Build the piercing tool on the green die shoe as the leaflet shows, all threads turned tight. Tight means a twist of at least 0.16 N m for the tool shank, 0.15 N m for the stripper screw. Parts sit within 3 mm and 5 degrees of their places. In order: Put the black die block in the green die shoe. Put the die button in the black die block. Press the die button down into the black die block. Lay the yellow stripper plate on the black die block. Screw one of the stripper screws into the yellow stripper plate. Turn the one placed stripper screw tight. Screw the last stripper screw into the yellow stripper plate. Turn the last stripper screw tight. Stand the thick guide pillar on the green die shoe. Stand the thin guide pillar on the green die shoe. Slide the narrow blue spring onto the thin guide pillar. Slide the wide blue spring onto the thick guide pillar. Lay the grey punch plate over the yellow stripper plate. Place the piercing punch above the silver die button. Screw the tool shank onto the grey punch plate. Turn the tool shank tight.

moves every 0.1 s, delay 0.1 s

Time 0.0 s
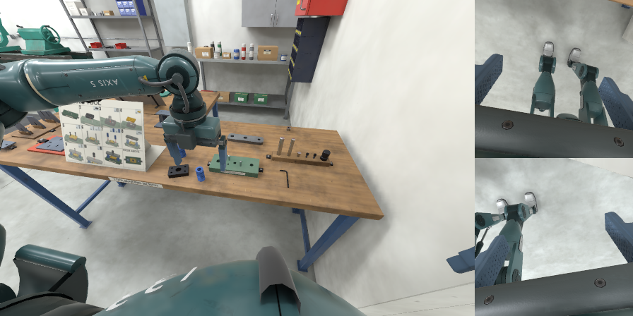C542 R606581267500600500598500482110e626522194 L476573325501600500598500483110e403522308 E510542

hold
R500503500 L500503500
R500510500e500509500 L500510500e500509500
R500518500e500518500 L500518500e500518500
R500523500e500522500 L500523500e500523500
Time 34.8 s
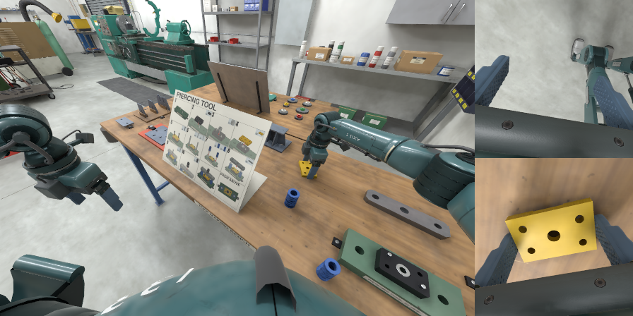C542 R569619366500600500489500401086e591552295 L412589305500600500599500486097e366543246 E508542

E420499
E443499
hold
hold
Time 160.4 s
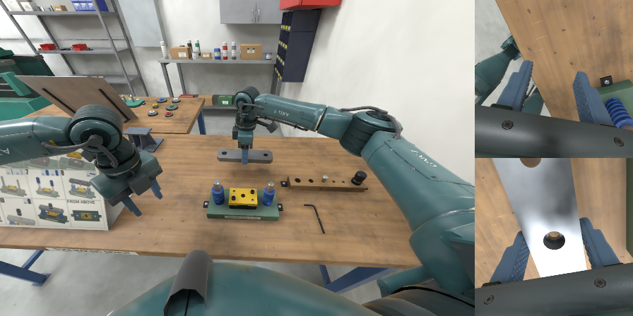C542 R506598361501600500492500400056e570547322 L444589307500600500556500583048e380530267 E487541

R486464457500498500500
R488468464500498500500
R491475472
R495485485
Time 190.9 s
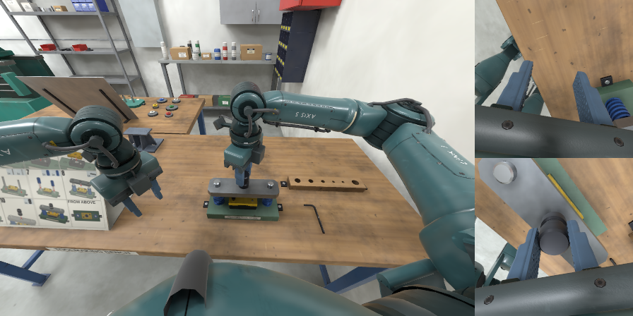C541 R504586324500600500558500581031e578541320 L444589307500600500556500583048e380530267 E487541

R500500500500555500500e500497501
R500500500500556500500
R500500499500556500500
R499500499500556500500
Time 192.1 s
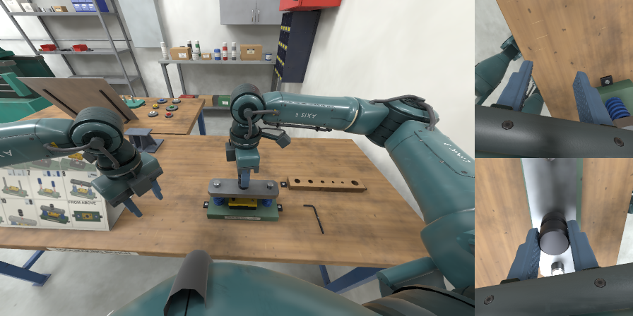C541 R504587323500600500501500400031e579540320 L444590307500600500556500583048e380531268 E487541

R498500500500556500500
R498500500500556500500
R499500500500556500500e499497500
R499500501500556500500
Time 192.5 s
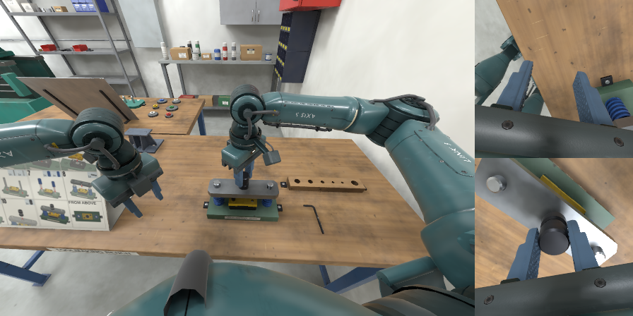C541 R504587323500600500426500433031e578539320 L444590307500600500556500583048e380530268 E487541

R499500501500556500500
R499500501500556500500
R499500501500556500500e499496500
R499500501500556500500
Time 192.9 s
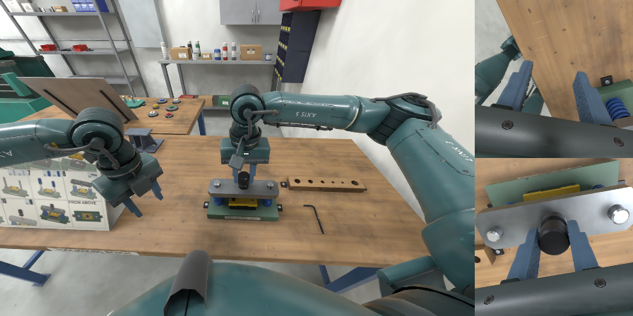C541 R504587323500600500400500510031e579539320 L444590307500600500556500583048e380530268 E487541

R499500501500556500500
R499500501500556500500
R499500501500556500500e501494499
R500500501500552500505
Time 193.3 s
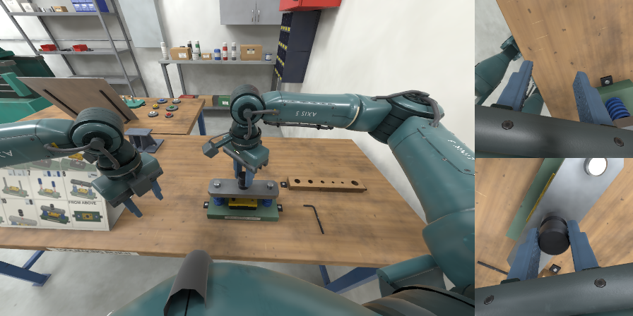C541 R504587323500600500440500580031e579537320 L444590307500600500556500583048e380530268 E487541

R500500500500533500500
R500500500500509500510
R500500500500480500507
R500500500500456500500
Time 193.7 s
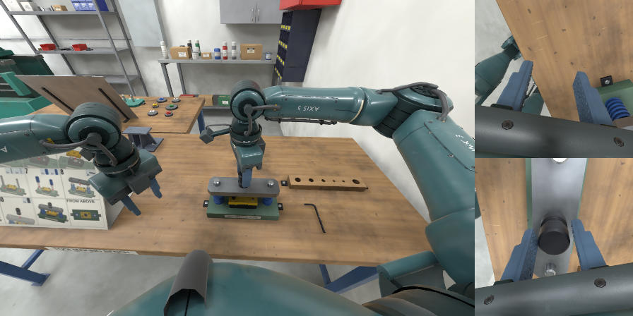C541 R504585323500600500471500596041e579534320 L444588307500600500556500583048e380530267 E487541

R500500500500446500500
R500500500500445500500
R500500500500444500500
R500501500500444500500
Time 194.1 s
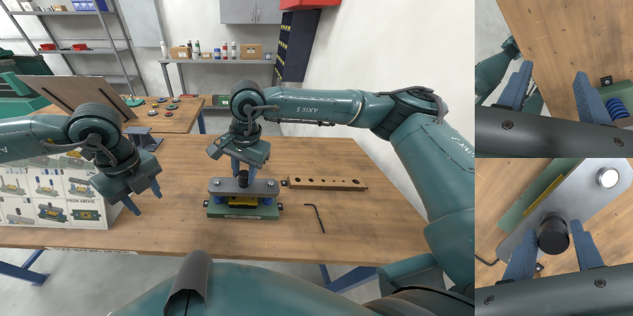C541 R504585323500600500412500547038e579536320 L444588307500600500556500583048e380530267 E487541

R500501500500444500500e501499500
R500500500500444500500
R500499500500445500500
R500500500500444500500
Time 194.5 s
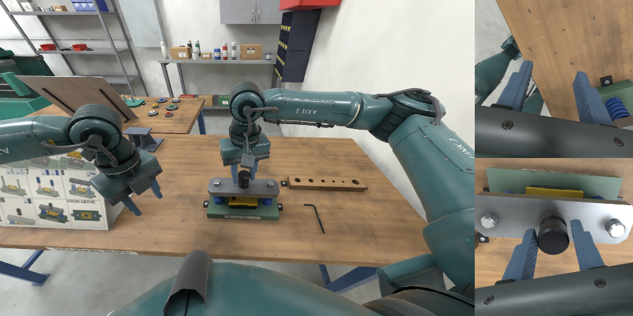C541 R504586323501600500406500465038e579537320 L444588307500600500556500583048e380530268 E487541

R500500501500444501500
R500500500500444501500
R500500500500444500500
R500500500500444500500
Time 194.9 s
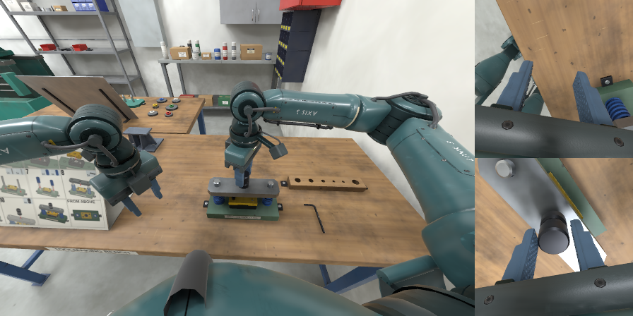C541 R504585323500600500463500407038e579538320 L444588307500600500556500583048e380530267 E487541

R500500500500445500500e500499500
R500500500500444500500
R500500500500444500500
R500501500500445500500
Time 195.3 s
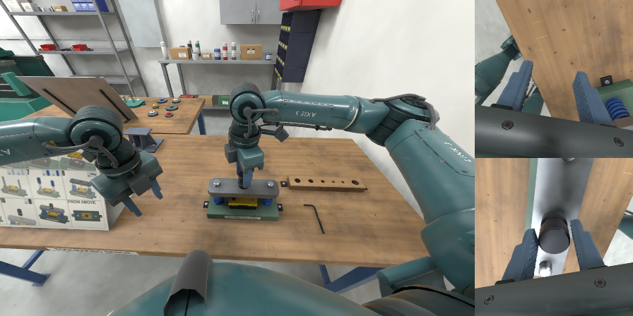C541 R504586324500600500545500410038e578539320 L444589307500600500556500583048e380530268 E487541

R500500500500445500500
R500500500500444500500
R500500500500444500500
R500500500500444500500e501500500
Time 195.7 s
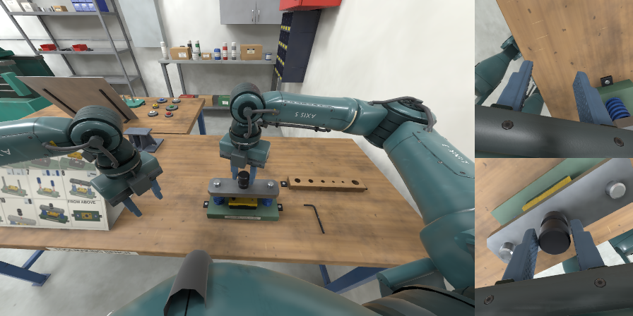C541 R504586324500600500596500472038e578541321 L444589307500600500556500583048e380530268 E487541

R500500500500444500500
R500500500500445500500
R500500500500444500500
R500500500500444500500
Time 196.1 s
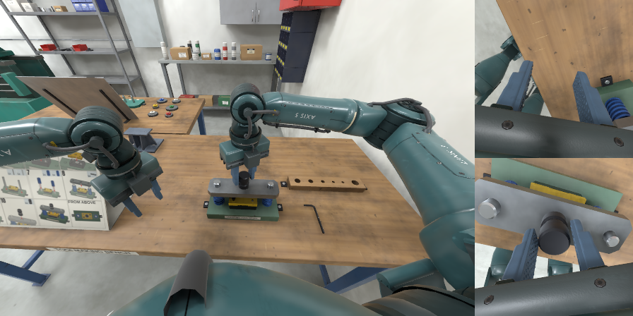C541 R504586324500600500585500553038e578541320 L444589307500600500556500583048e380530268 E487541

R500500500500444500500
R500500500500448500482e500497501
R500500500500467500500
R500500500500488500500
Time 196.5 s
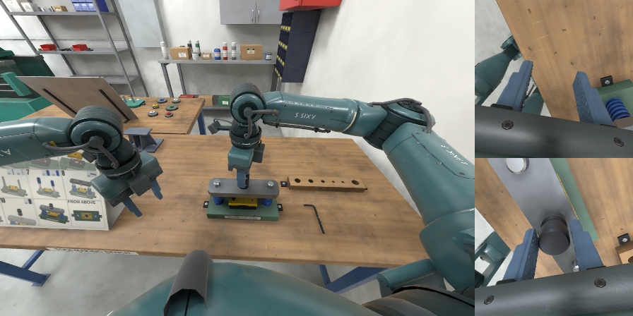C541 R504586323500600500523500597032e578541320 L444589307500600500556500583048e380530268 E487541

R500500500500498500500
hold
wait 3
R500500500500523500500
R500500500500546500500
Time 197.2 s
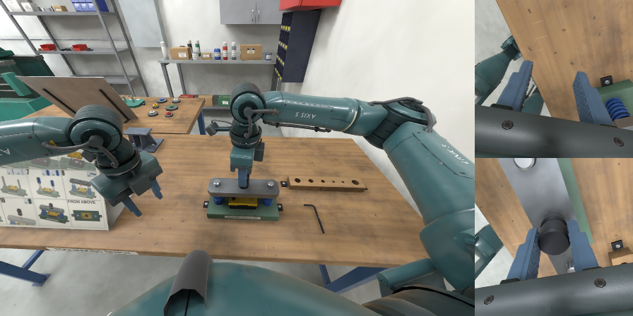C541 R504586323500600500519500598031e578541320 L444589307500600500556500583048e380530267 E487541

R500500500500555500500
R500500500500556500500
R500500500500556500500
R500500500500556500500
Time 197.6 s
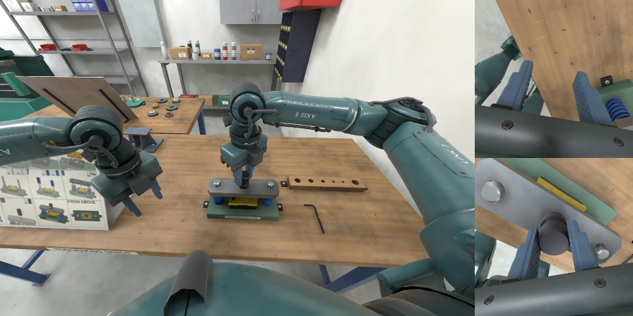C541 R504586324500600500581500559031e578541320 L444589307500600500556500583048e380530267 E487541

R499500500500556500500
R499500500500556500500
R499500500500555500500e499497500
R499500500500555500500
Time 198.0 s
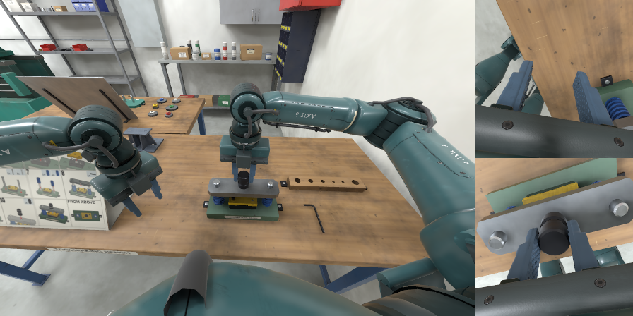C541 R504586324500600500598500479031e578541320 L444589307500600500556500583048e380530268 E487541

R499500500500556500500
R499500500500556500500
R499500500500556500500e499497500
R499500500500556500500
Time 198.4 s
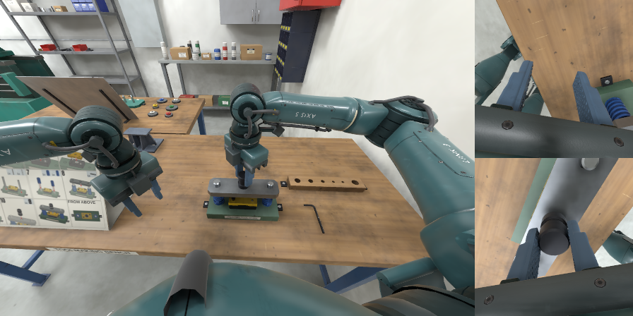C541 R504586324500600500550500414031e578540320 L444589307500600500556500583048e380530268 E487541

R499500500500556500500
R499500500500556500500
R499500500500556500500
R499500500500555500500e499496500
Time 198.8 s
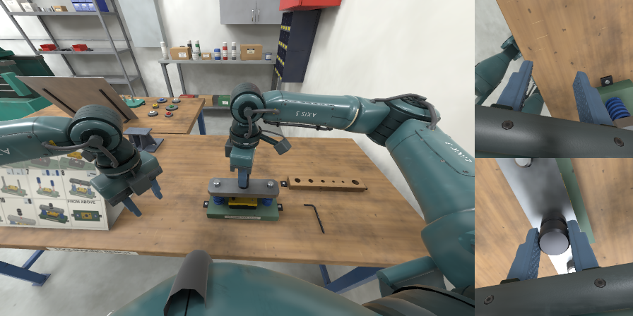C541 R504586323500600500469500405031e579539320 L444589307500600500556500583048e380530268 E487541

R499500500500556500500
R499500501500556500500
R499500501500556500500
R499500501500556500500
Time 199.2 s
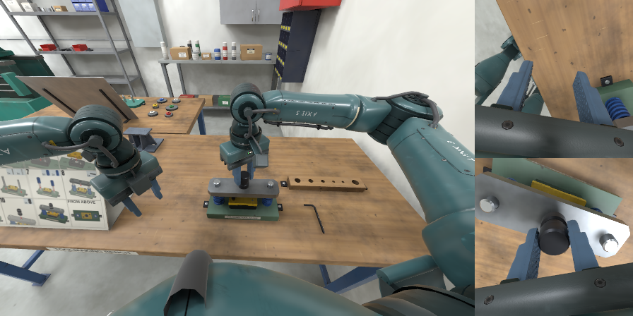C541 R504586323500600500409500459031e579538320 L444589307500600500556500583048e380530268 E487541

R499500501500556500500
R499500501500556500500e499496500
R499500501500556500500
R499500501500556500500
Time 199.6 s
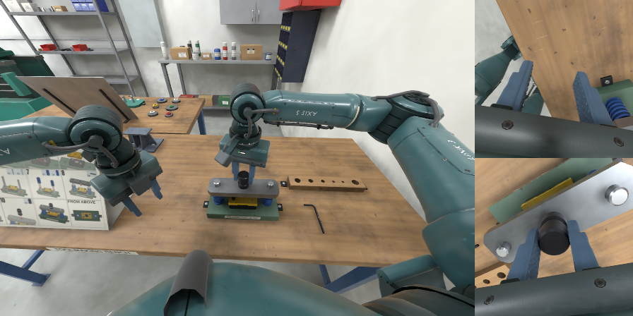C541 R504586323500600500408500540031e579537320 L444589307500600500556500583048e380530268 E487541

R499500501500556500500
R500500500500552500505
R500500500500533500500
R500500500500509500510
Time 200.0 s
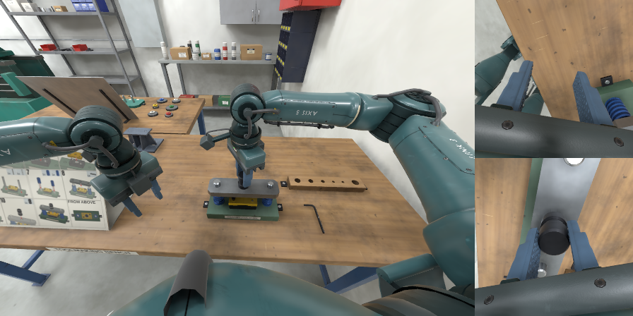C541 R504586323500600500467500594031e579537320 L444589307500600500556500583048e380530268 E487541

R500500500500479500507
R500500500500456500500e499499500
R500500500500446500500
R500500500500445500500
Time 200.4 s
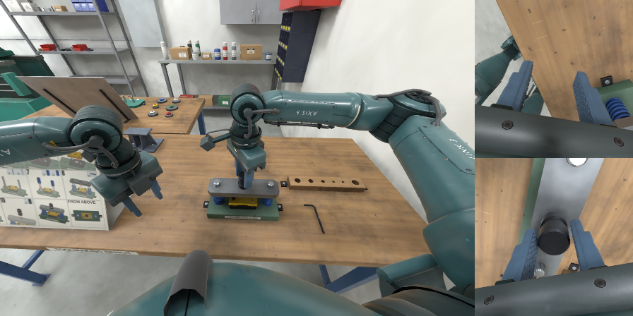C541 R504586323500600500446500584038e579536320 L444589307500600500556500583048e380530267 E487541

R500500500500445500500
R500500501500444500500
R500500500500444500500
R500500500500444500500e500499500
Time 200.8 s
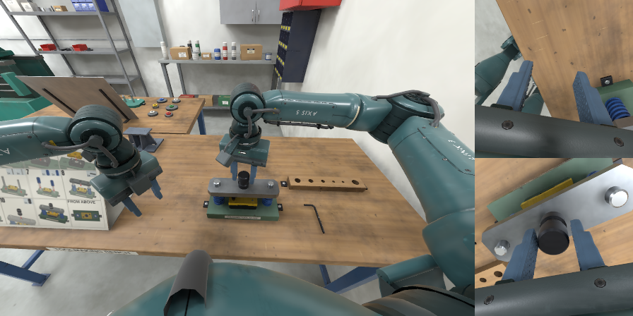C541 R504586324500600500401500517038e579538320 L444589307500600500556500583048e380530267 E487541

R500500500500444500500
R500500500500444500500
R500501500500444500500
R500500500500445500500
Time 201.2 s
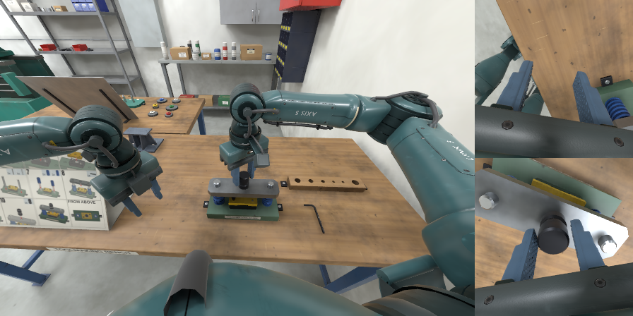C541 R504586324500600500422500438038e579538320 L444589307500600500556500583048e380530268 E487541

R500500500500445501500
R500500500500444501500
R500500500500444500500
R500500500500444500500e499498500
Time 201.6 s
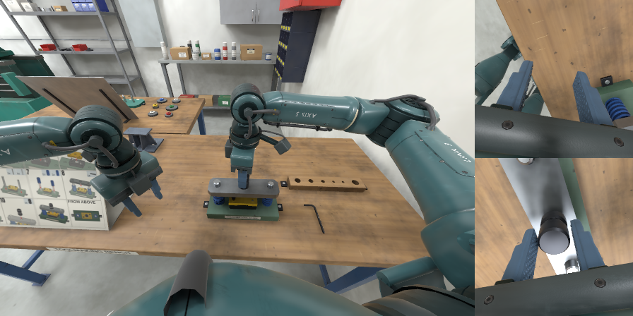C541 R504586324500600500494500400038e579540320 L444589307500600500556500583048e380530268 E487541

R500500500500444500500
R500500500500445500500
R500500500500444500500
R500500500500444500500
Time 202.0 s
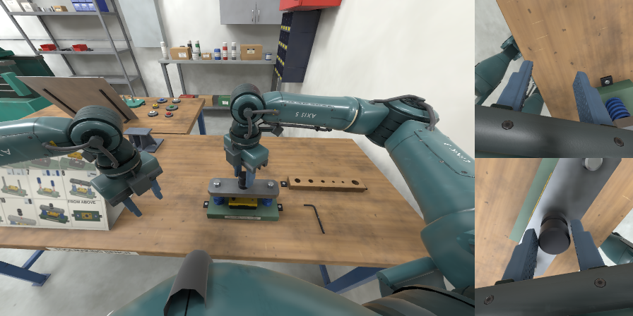C541 R504586324500600500570500428038e579540320 L444589307500600500556500583048e380530268 E487541

R500500500500444500500
R500500500500445500500
R500500500500445500500
R500500500500444500500e500499501
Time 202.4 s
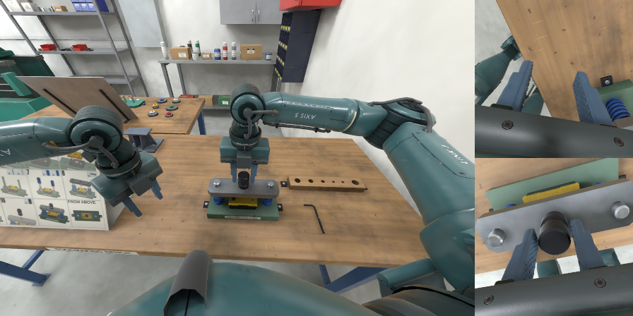C541 R504586323500600500600500504038e578541320 L444589307500600500556500583048e380530268 E487541

R500500500500444500500
R500500500500444500500
R500500500500444500500
R500500500500448500482
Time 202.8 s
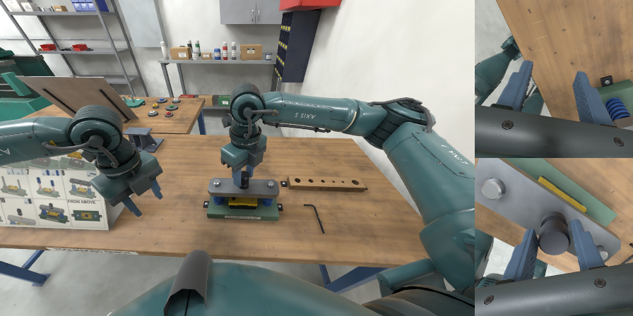C541 R504586323500600500564500577038e578541321 L444589307500600500556500583048e380530268 E487541

R500500500500467500500
R500500500500487500500
hold
hold
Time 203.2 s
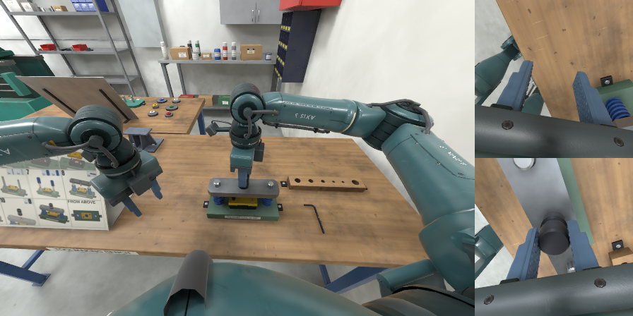C541 R504586323500600500518500598031e578542321 L444589307500600500556500583048e380530268 E487541

R500500500500524500500
R500500500500547500500e501496500
R500500500500555500500
R500501500500555500500
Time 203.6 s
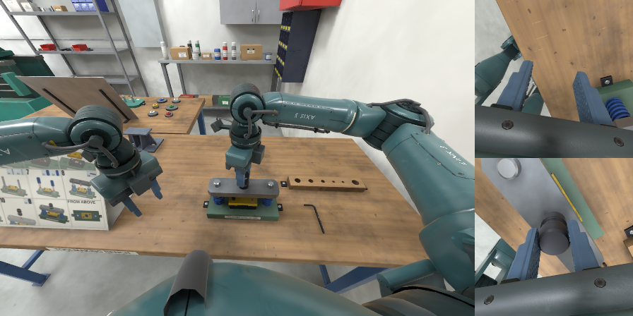C541 R504586323500600500550500587031e578541320 L444589307500600500556500583048e380530267 E487541

R500501500500556500500
R500501500500556500500
R499501500500556500500
R499501500500556500500
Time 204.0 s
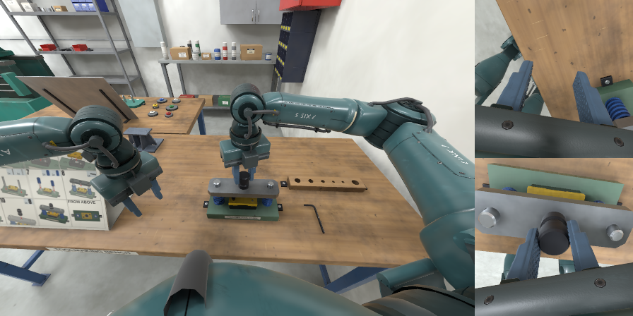C541 R504586324500600500598500521031e579541320 L444589307500600500556500583048e380530268 E487541

R499501500500556500500e500497501
R499501500500556500500
R499501500500556500500
R499501500500556500500
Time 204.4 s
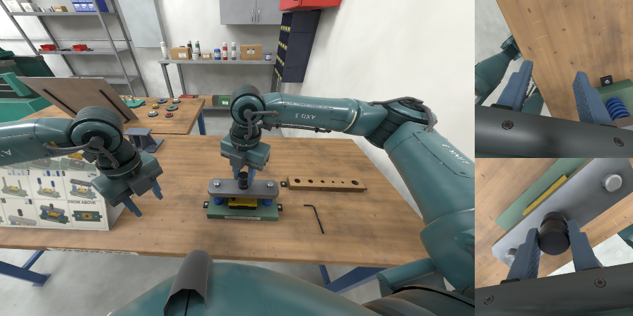C541 R504587324500600500581500441031e579541320 L444589307500600500556500583048e380530268 E487541

R499501500500556500500
R499501500500556500500e500496500 Le501500500
R499501500500556500500
R499501500500556500500
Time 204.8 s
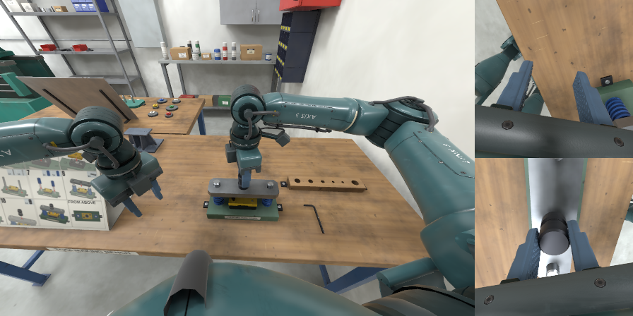C541 R504586324500600500511500401031e579539320 L444589307500600500556500583048e380530268 E487541

R499500500500555500500
R499500500500555500500
R499500500500556500500
R499500500500556500500
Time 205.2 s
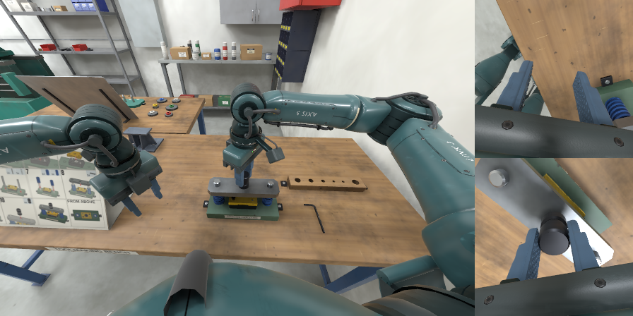C541 R504586323500600500434500425031e579538320 L444588307500600500556500583048e380529267 E487541

R499500501500556500500
R499500501500556500500
R499500501500556500500e500496500
R499500501500556500500
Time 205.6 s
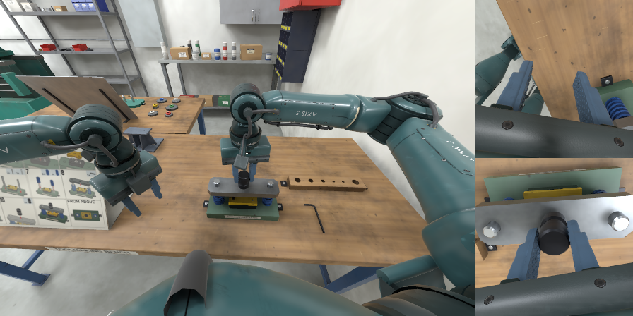C541 R504586323500600500400500500031e579538320 L444588307500600500556500583048e380529268 E487541

R499500501500556500500
R499500501500556500500
R499500501500556500500
R499500500500553500505e500496500
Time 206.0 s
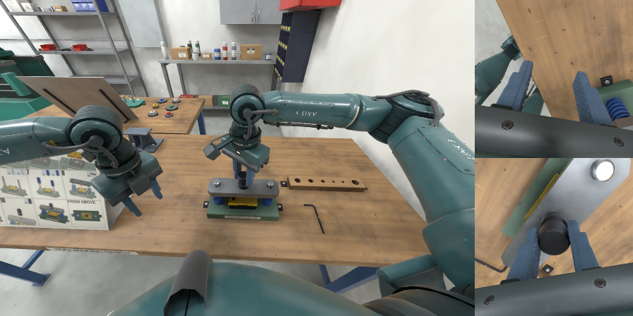C541 R504587323500600500433500574031e579537320 L444589307500600500556500583048e380530268 E487541

R500500500500533500500
R500500500500509500510
R500500500500480500507
R500500500500456500500
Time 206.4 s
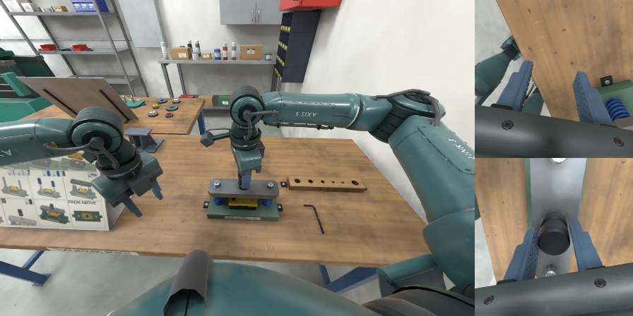C541 R504587323500600500476500597040e579537320 L444589307500600500556500583048e380530268 E487541

R500500500500446500500
R500500500500445500500
R500500500500444500500
R500501500500444500500
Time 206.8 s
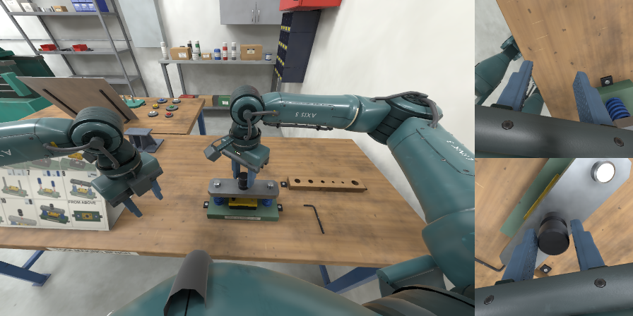C541 R504587323500600500417500556038e579538320 L444589307500600500556500583048e380530268 E487541

R500500500500445500500e499500500
R500500500500445500500
R500500500500444500500
R500500500500444500500
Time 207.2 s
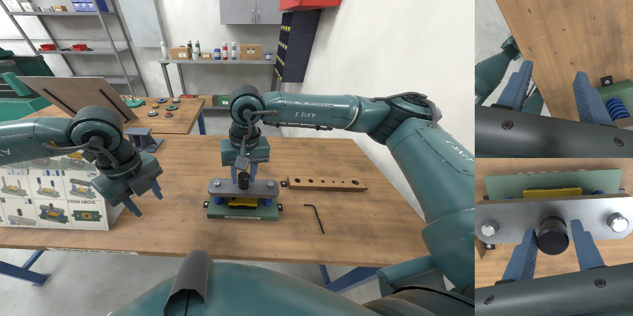C541 R504587323500600500403500477038e579538320 L444589307500600500556500583048e380530267 E487541

R500500500500445500500
R500500500500445500500
R500500500500445500500e500500500
R500500500500444500500
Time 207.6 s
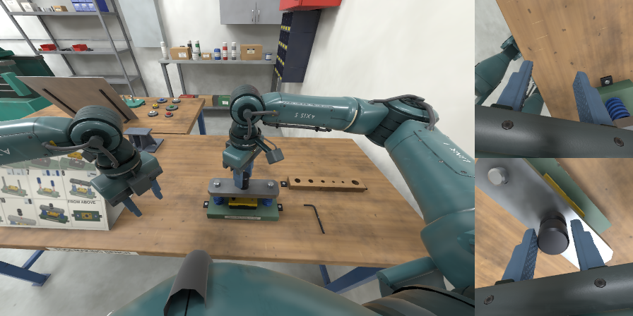C541 R504587323500600500452500412038e579540320 L444589307500600500556500583048e380530267 E487541

R500500500500444500500
R500500500500448500482
R500500500500468500500
R500500500500488500500
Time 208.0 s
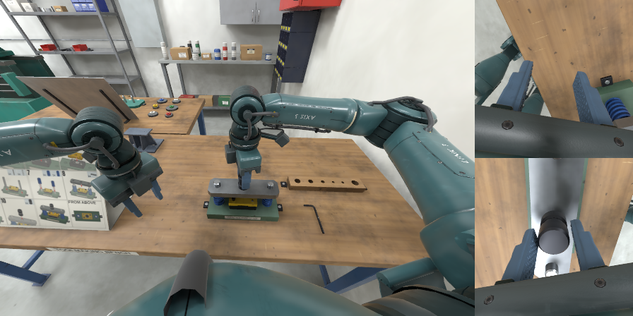C541 R504587323500600500531500405038e578541320 L444589307500600500556500583048e380530267 E487541

hold
hold
R500500501500500500500
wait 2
R500500500500521500500
